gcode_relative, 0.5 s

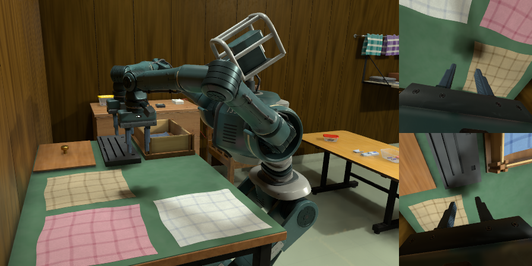R 465 -143 139, -1 0 -100, -100 -4 1, 44. L 451 74 139, 0 -1 -100, 100 4 0, 44. Base. Camera 610 1062 458, -33 -91 -26, -94 34 2

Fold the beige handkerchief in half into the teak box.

T1 G91 G1 X60.4 Y33.1 Z-16.4
T2 G91 G1 X60.4 Y32.1 Z-15.1 A0.0 B0.2 C0.5 S43.9
